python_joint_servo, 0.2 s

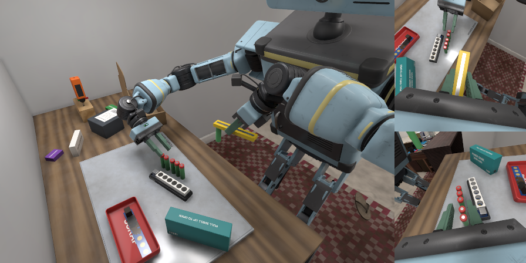R joints 80 52 -59 75 -54 87 -92, 504 -260 102, -24 80 -56, 96 29 1, 31. L joints 121 22 -86 127 -101 63 36, 360 -68 241, 17 -55 -82, -96 -28 -1, 24. Torso joints 425. Base. Camera 736 298 591, -46 -68 -57, -81 58 -3
right.servo_j([1.402, 0.902, -1.036, 1.317, -0.944, 1.513, -1.598])
right.gripper.move(0.031)
left.servo_j([2.112, 0.390, -1.493, 2.216, -1.769, 1.091, 0.629])
left.gripper.move(0.024)
torso.move(0.425)
base.move(0.000, 0.000, 0.000)

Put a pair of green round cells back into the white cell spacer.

right.servo_j([1.385, 0.887, -1.041, 1.292, -0.954, 1.505, -1.623])
left.gripper.move(0.015)
